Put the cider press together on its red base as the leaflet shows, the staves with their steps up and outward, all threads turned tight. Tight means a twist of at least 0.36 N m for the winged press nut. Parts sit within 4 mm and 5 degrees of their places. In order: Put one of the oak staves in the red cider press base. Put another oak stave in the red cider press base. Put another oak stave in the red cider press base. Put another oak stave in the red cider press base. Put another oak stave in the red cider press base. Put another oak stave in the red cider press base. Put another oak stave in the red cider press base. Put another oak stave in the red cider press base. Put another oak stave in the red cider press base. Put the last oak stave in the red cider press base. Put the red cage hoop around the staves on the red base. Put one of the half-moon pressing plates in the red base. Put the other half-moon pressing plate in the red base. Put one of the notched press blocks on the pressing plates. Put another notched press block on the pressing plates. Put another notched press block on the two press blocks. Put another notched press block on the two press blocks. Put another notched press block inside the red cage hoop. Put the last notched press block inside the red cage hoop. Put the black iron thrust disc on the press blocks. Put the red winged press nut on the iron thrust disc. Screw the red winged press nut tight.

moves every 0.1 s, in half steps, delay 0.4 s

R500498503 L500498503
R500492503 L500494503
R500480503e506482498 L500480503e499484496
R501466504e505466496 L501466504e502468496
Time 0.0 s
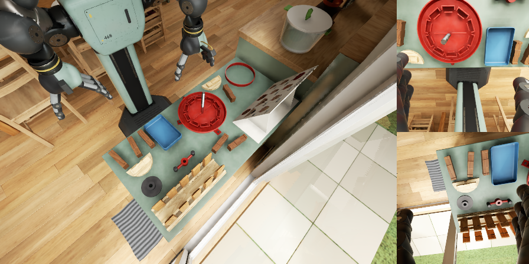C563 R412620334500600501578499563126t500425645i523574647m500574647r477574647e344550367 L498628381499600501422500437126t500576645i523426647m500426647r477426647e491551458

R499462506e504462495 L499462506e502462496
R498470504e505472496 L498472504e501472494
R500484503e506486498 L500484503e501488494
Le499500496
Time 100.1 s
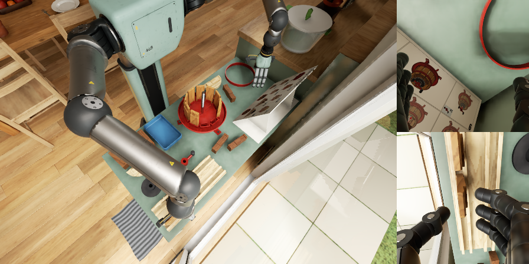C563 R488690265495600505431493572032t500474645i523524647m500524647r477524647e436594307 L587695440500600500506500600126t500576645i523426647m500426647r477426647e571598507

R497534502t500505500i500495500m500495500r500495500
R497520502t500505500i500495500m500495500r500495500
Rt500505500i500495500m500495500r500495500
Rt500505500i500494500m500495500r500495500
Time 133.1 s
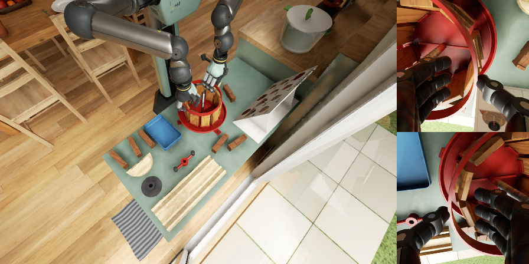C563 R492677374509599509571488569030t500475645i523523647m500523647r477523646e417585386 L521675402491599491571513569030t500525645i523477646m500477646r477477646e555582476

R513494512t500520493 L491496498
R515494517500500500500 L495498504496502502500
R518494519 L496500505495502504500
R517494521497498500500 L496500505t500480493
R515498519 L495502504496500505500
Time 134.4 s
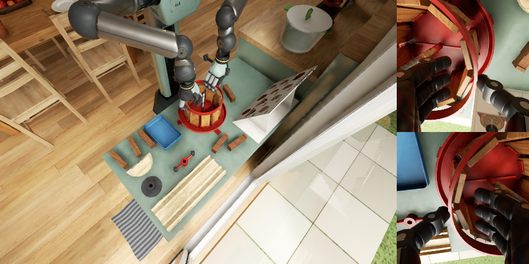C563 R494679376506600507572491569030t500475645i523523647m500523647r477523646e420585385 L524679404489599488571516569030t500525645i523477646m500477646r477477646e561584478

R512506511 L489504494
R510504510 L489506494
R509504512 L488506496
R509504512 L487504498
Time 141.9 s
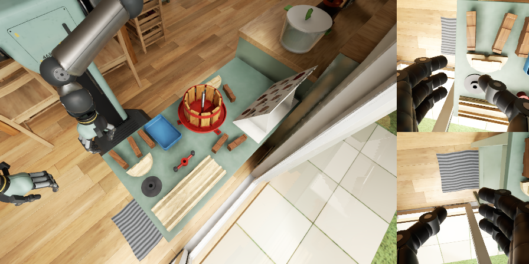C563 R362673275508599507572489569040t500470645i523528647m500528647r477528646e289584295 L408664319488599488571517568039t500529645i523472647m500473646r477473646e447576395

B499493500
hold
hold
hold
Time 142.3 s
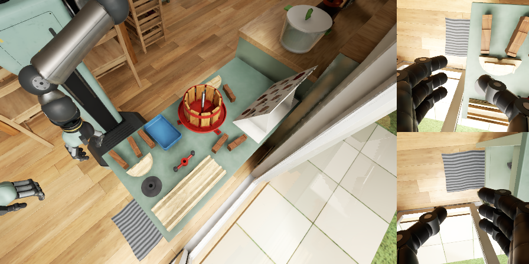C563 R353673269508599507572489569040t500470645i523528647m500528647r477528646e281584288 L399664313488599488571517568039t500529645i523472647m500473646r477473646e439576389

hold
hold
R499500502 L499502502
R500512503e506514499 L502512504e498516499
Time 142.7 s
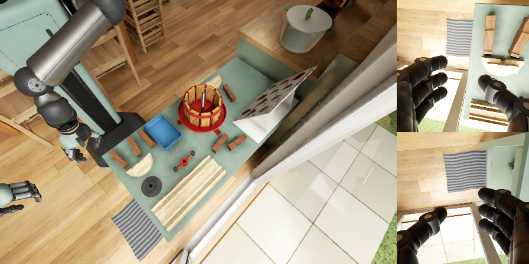C563 R352673268507599507572490569040t500470645i523528647m500528647r477528646e279584287 L398664312488599488571517568039t500529645i523472647m500473646r477473646e437576388

R502528504e506532499 L502528504e498534499
R502542504e504544498 L500542503e498546496
R500546503e505544496 L499548502e499548494
R499544502e504542498 L499546504e498544496
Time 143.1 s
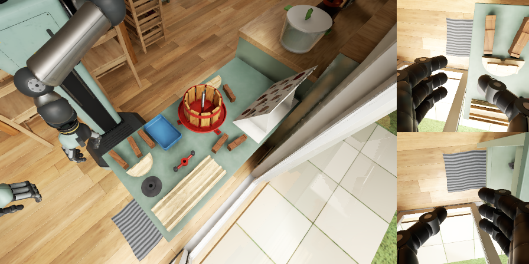C563 R352673268508599507572489569040t500470645i523528647m500528647r477528646e279585287 L398664311488599488571517568039t500529645i523472647m500473646r477473646e437576387

R498538503e503540500 L499538504e498542499
R499526504e503536500 L500526503e497536500
hold
hold
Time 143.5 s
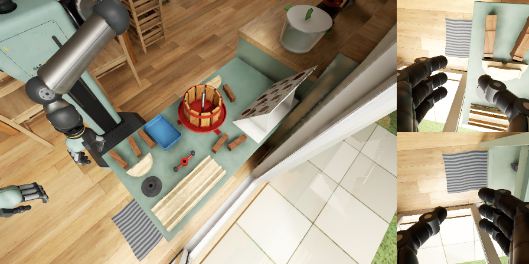C563 R352682268507599507572490569040t500470645i523528647m500528647r477528646e279593287 L398673312488599488571517568039t500529645i523472647m500473646r477473646e437584387

L499498504
hold
hold
E503500
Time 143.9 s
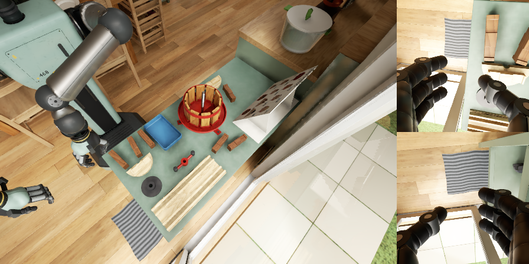C563 R352688268507599507572490569040t500470645i523528647m500528647r477528646e279600287 L398679312488599488571517568039t500529645i523472647m500473646r477473646e437591387

E521500
E548500
E570500
E574500
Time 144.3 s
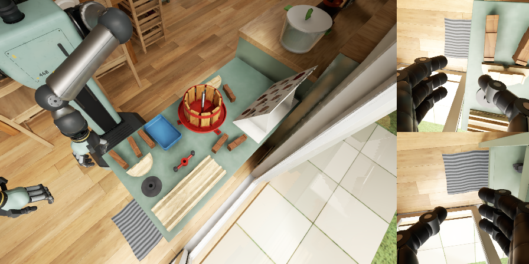C563 R352688268508599507572490569040t500470645i523528647m500528647r477528646e279600287 L398679312488599488571517568039t500529645i523472647m500473646r477473646e437591387

E554500
hold
hold
hold
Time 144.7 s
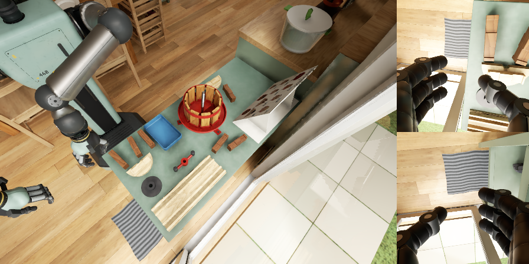C563 R352688268508599507572490569040t500470645i523528647m500528647r477528646e279600287 L398679312488599488571517568039t500529645i523472647m500473646r477473646e437591387

hold
hold
hold
L505504504499516498500t500502500i500499500m500498500r500498500
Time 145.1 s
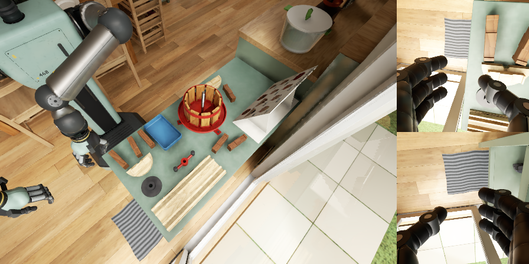C563 R352688268508599507572490569040t500470645i523528647m500528647r477528646e279600287 L398679312488599488571517568039t500529645i523472647m500473646r477473646e437591387

L513512506501534497500t500505500i500495500m500495500r500495500
L520520506501552497500t500509500i500492500m500492500r500492500
L525528505499568496500t500511500i500490500m500490500r500490500
L529532508498576497500t500512500i500489500m500489500r500489500
L527530509499576498500t500512500i500488500m500488500r500488500e485496491
L529530508497578499500t500512500i500488500m500488500r500488500e481496489
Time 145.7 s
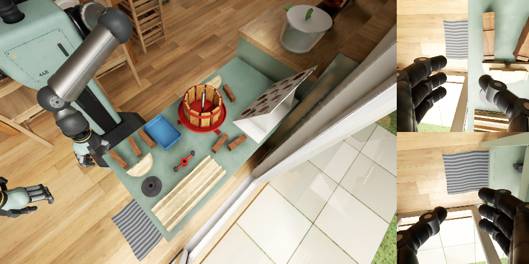C563 R352688268508599507572490569040t500470645i523528647m500528647r477528646e279600287 L399680312488599490579516559042t500530645i523471647m500471646r477471646e437591387

L526530507497578499500t500513500i500488500m500488500r500488500
L529530508497580502500t500513500i500489500m500488500r500488500
L529530508497580502500t500513500i500489500m500489500r500489500
L529532508496576505500t500511500i500489500m500489500r500489500
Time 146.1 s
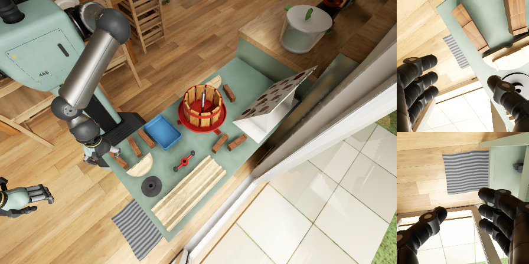C563 R352688268507599507572490569040t500470645i523528647m500528647r477528646e279600287 L405687313486599496599515509067t500543645i523458647m500458646r477458646e435590386

L527532509496578505500t500512500i500489500m500489500r500489500e488520482
L529530508495578508500i500491500m500491500r500491500e495534482
L529530508495576508500t500508500e500546481
L529532508495576510500e499552479
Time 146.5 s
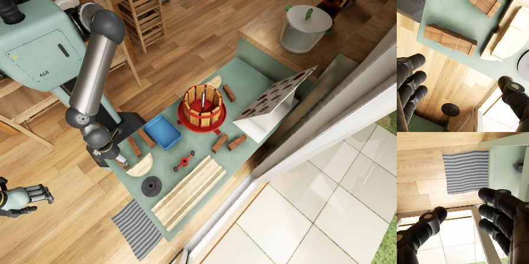C563 R352688268508599507572490569040t500470645i523528647m500528647r477528646e279600287 L411694314484599503586516451096t500557645i523444647m500444647r477444647e432590384

L527532509495578510500t500502500e493552478
L527532509494578513500e487552477
L526532507494578513500e482552476
L526530507493576514500e475544476
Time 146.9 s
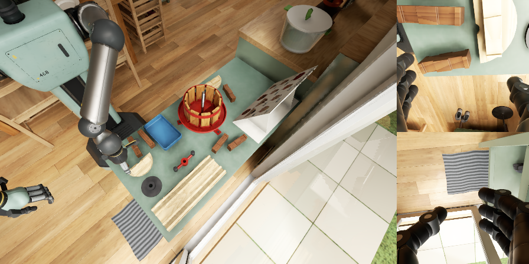C563 R352688268507599507572490569040t500470645i523528647m500528647r477528646e279600287 L418701315482598510544517412119t500569645i523432647m500432647r477432647e431596380

L524530508494572516500e473540477
L522520507494556513500e475530483
L513514506497538509500
L508506505498520504500
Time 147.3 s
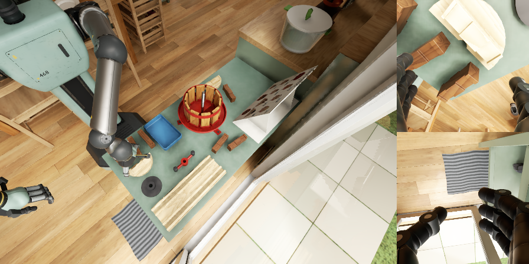C563 R352688268508599507572490569040t500470645i523528647m500528647r477528646e279600287 L424708316480597517486515402122t500571645i523431647m500431647r477431647e429607376

hold
hold
hold
L498512501t500496500i500503500m500503500r500503500
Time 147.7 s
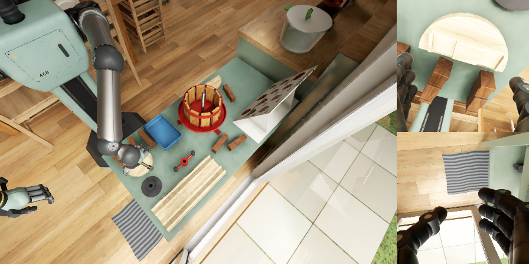C563 R352688268507599507572490569040t500470645i523528647m500528647r477528646e279600287 L428714317479595523445507417122t500571645i523431647m500431647r477431647e425613373

L500526500t500493500i500506500m500507500r500507500
L501532502t500490500i500509500m500510500r500510500
L501526502t500490500i500510500m500510500r500510500
L498516504t500492500i500510500m500510500r500510500
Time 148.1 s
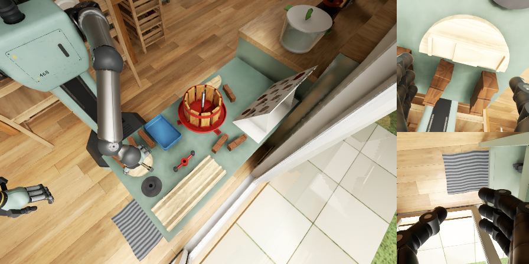C563 R352688268508599507572490569040t500470645i523528647m500528647r477528646e279600287 L429714317479595523443507418122t500571645i523431647m500431647r477431647e425613373

Lt500494500i500500499m500511500r500511500
Lt500505500i500501500m500499500r500499500
Lt500501501i500503501m500498500r500498500
Lt500498501i500505501m500498500r500499500
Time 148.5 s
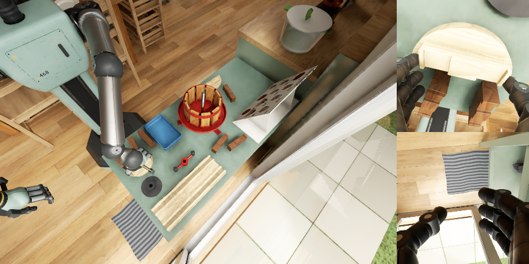C563 R352688268507599507572490569040t500470645i523528647m500528647r477528646e279600287 L429721317479595523443507418100t500560645i523441647m500443647r477443647e423618372

Li500504501r500501500
Lt500492500i500507500m500505500r500505500
hold
Li500508500m500504500r500504500
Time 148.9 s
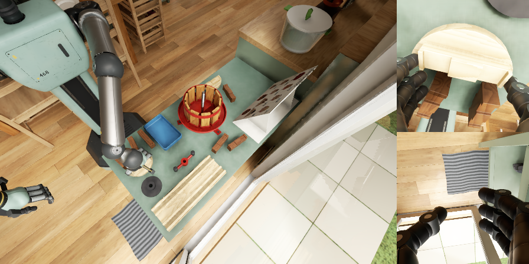C563 R352688268508599507572490569040t500470645i523528647m500528647r477528646e279600287 L428721317479595523443507418098t500562646i523441647m500446647r477446647e424618372

L501498504t500494500i500510501m500503500r500503500
Lr500503500
hold
hold
Lt500492501i500511501m500502500r500502500
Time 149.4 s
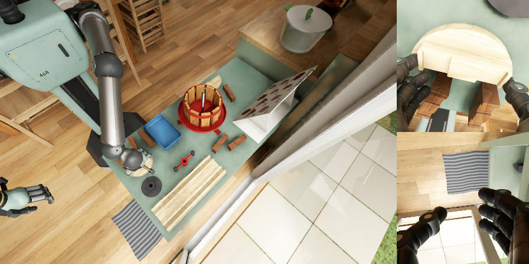C563 R352688268508599507572490569040t500470645i523528647m500528647r477528646e279600287 L428721317479595523443507418091t500559645i523442646m500450647r477450647e423618372

Lt500489501i500512501m500503500r500503500
L501492504
L502472506499498498500t500486501i500515501m500505500r500505500
L510452515499488496500i500516501
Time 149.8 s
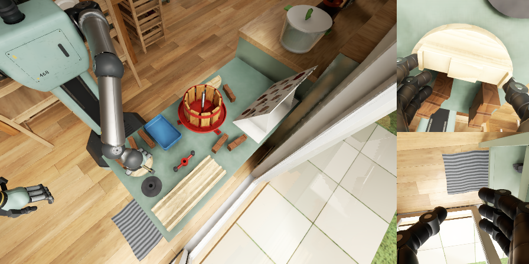C563 R352688268508599507572490569040t500470645i523528647m500528647r477528646e279600287 L429721317479595523443507418089t500559645i523442646m500452647r477452647e424618372

L530436538501466490500e558458538
L550428558502444482500r500502500
L562424569503434479500
L561428572501430480500e579446585
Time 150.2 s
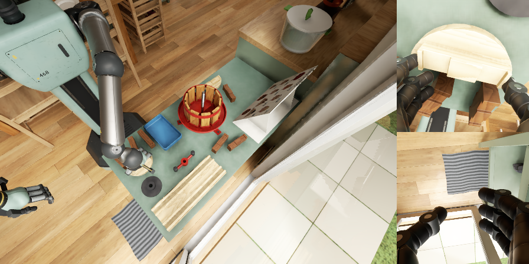C563 R352688268508599507572490569040t500470645i523528647m500528647r477528646e279600287 L429719317479595523443507418085t500558645i523442646m500455647r477455647e424616372

L560430571500430481500e568454587
L559432569501430483500e556462585
L562430569499428484500e544456586
L565430570497428485500e531446587
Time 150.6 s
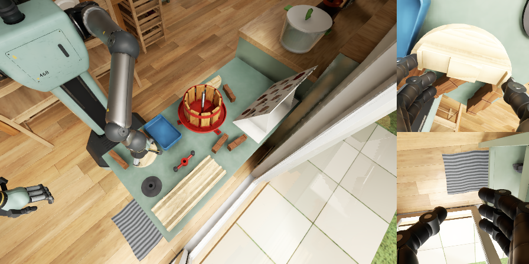C563 R352688268507599507572490569040t500470645i523528647m500528647r477528646e279600287 L438704327484597517478513403082t500558645i523441646m500458647r477458647e442604386

L562432569496428486500e524452587
L560432570494426487500e520462590
L562432569493426490500e512462588
L562432569492428491500e508468586
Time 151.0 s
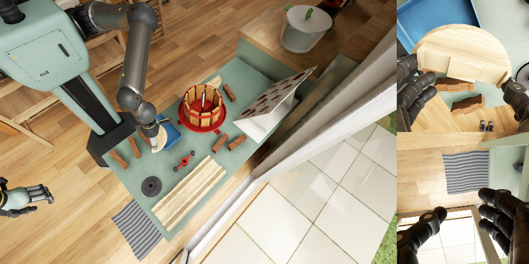C563 R352688268508599507572489569040t500470645i523528647m500528647r477528646e279600287 L452689342491599509533511406082t500557645i523441646m500458647r477458647e456594407

L563434571490428492500e505472588
L563440571488428493500e499476582
L567444573488426493500e499486582
L565452574488428496500e504504579
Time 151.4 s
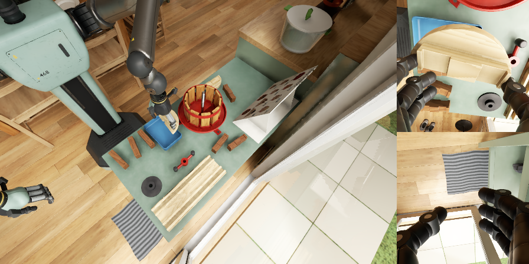C563 R352688268508599507572490569040t500470645i523528647m500528647r477528646e279600287 L466675356497600501578503438082t500557645i523441646m500458647r477458647e460584428

L568462575484428498500e505516578
L569472577484430498500e504522576
L570486578484430501500e505532573
L566508572482430502500e504540569
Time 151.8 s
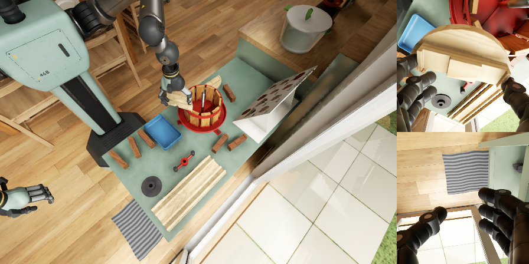C563 R352688268508599507572490569040t500470645i523528647m500528647r477528646e279600287 L481662371505600493599494489082t500557645i523441646m500458647r477458647e461579449

L547546553482432502500e508552557
L525572531482440502500e511558546
L510570512487458502500e510550527
L501552504491474501500
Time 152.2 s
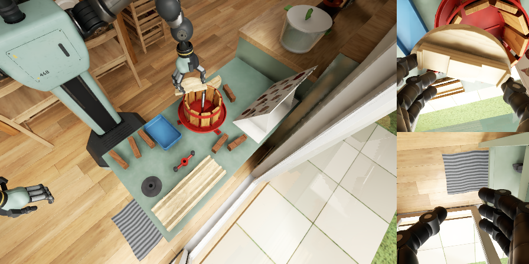C563 R352688268508599507572490569040t500470645i523528647m500528647r477528646e279600287 L496656388511598485590496543082t500557645i523441646m500458647r477458647e462585467

L496524501
hold
hold
hold
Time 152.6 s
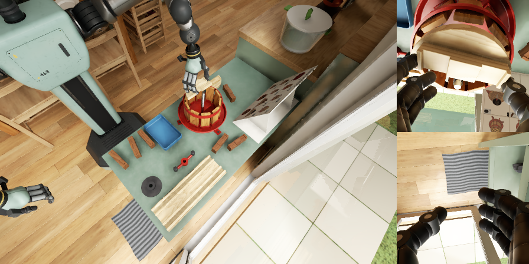C563 R353688268507599507572490569040t500470645i523528647m500528647r477528646e279600287 L504669396517596479563505577082t500557645i523441646m500458647r477458647e463596478

hold
hold
L497498499
hold
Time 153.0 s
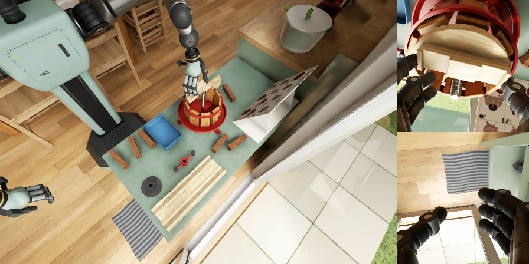C563 R353688268507599507572490569040t500470645i523528647m500528647r477528646e279600287 L504672395518596478560507580082t500557645i523441646m500458647r477458647e464598479

hold
L500498500
L510506489506498501500
L517518479509498503500
L513536484507498503500
L504554495
L498560504
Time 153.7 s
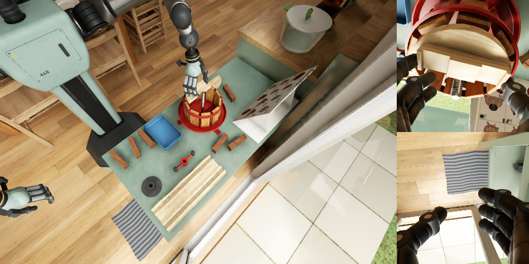C563 R353688268507599507572490569040t500470645i523528647m500528647r477528646e279600287 L504672395518596478560507580082t500557645i523441646m500458647r477458647e464598479

L498558504
L498556501e510532493
L498552501e510534493
L498548501e508530495
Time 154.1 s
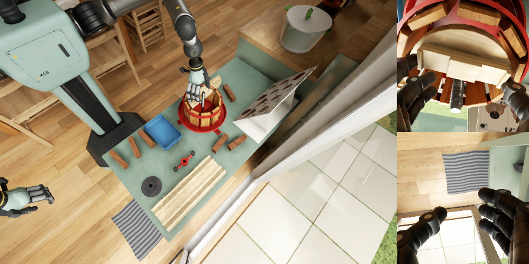C563 R353688268507599507572490569040t500470645i523528647m500528647r477528646e279600287 L507681392516597483558504581082t500557645i523441646m500458647r477458647e466598471

L498544501e507530493
L497536502500500500500
L497528502
L498514501
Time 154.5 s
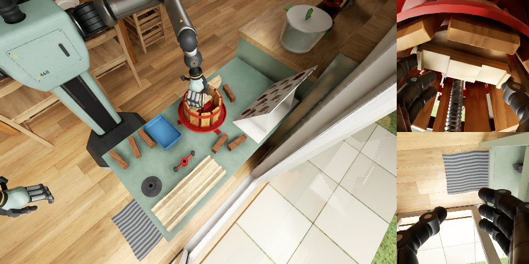C563 R353688268507599507572490569040t500470645i523528647m500528647r477528646e279600287 L507694392516597483558504581082t500557645i523441646m500458647r477458647e468605471

R498500501 L498504501501500502500
hold
hold
hold
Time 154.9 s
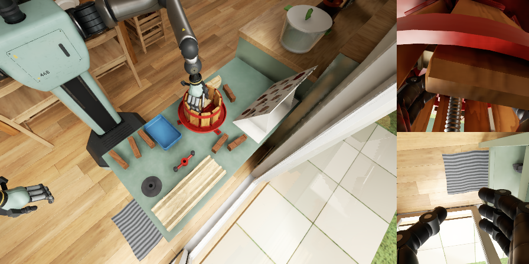C563 R353688268507599507572490569040t500470645i523528647m500528647r477528646e279600287 L506702392516597483558504581082t500557645i523441646m500458647r477458647e469610470

L499502503500502500500
L499506503
L499510503
L498510501
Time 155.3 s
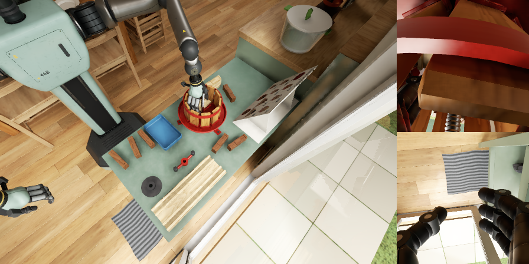C563 R353688268507599507572490569040t500470645i523528647m500528647r477528646e279600287 L506703392516597484558504581082t500557645i523441646m500458647r477458647e469610470

L498510501
L500508500
L500504500
hold
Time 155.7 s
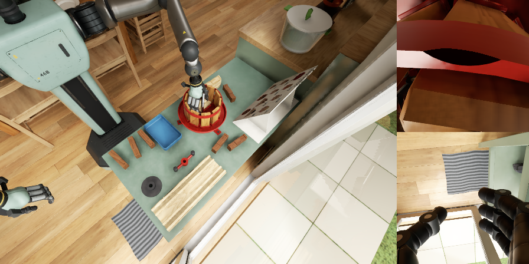C563 R352688268507599507572490569040t500470645i523528647m500528647r477528646e279600287 L506705392516597483559504581082t500557645i523441646m500458647r477458647e469611470

L498502501500500500500
hold
Lt500491500i500513501
Lt500497500i500504501
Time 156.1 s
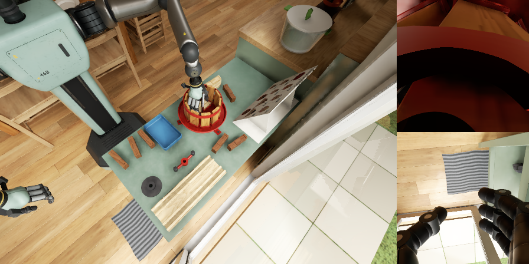C563 R352688268508599507572490569040t500470645i523528647m500528647r477528646e279600287 L506706392516597483559504581082t500557645i523441646m500458647r477458647e469611470

L499500503t500501500i500500501
L499498503i500499500m500499500r500499500
Lt500501500m500498500r500498500
Lt500501500i500499500
L500496500t500503500i500498500m500496500r500496500
L498482501t500506500i500495501m500491500r500491500
L498460501t500504500m500489500r500489500
